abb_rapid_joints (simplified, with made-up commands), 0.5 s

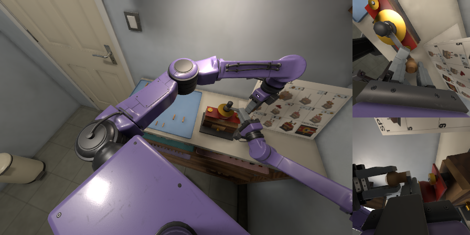R joints 90 37 57 105 131 -46 -110, 572 12 178, 67 74 1, 0 2 -100, 7. L joints 97 2 87 54 -46 -112 -24, 587 -18 214, -1 -1 -100, 93 -37 0, 31. Torso joints 810. Base. Head 40 58. Camera 101 43 662, 41 34 -85, 64 -77 0
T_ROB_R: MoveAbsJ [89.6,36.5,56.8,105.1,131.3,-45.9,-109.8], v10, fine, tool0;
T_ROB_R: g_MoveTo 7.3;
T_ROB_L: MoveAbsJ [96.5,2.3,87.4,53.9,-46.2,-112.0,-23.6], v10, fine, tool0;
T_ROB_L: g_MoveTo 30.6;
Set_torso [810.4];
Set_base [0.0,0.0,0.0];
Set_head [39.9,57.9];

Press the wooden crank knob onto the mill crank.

T_ROB_R: MoveAbsJ [90.3,36.6,56.6,105.6,131.5,-45.5,-110.6], v10, fine, tool0;
T_ROB_R: g_MoveTo 0.0;
T_ROB_L: MoveAbsJ [97.5,2.2,87.0,53.9,-45.0,-112.8,-23.2], v10, fine, tool0;
T_ROB_L: g_MoveTo 20.6;
